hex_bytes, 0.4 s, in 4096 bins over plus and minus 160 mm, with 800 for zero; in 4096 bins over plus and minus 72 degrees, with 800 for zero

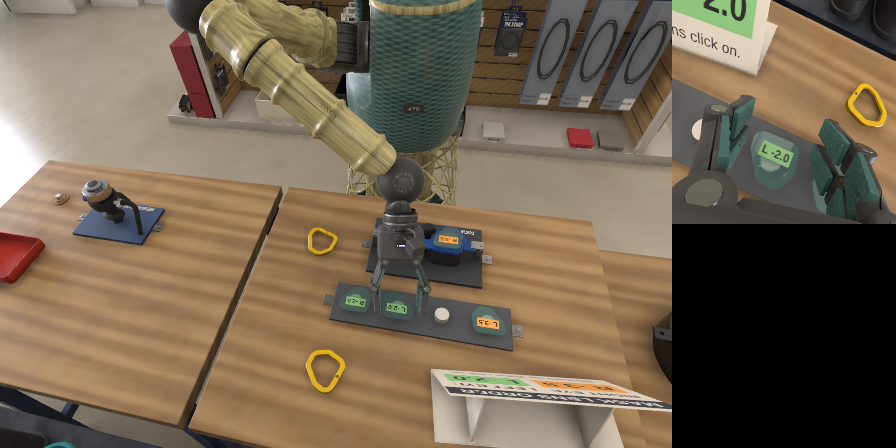R 79 684 387, -3 78 -63, -100 0 5, 69. Camera 758, -5 76 65, 100 6 0

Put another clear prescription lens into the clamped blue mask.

7757F38A5800800800614
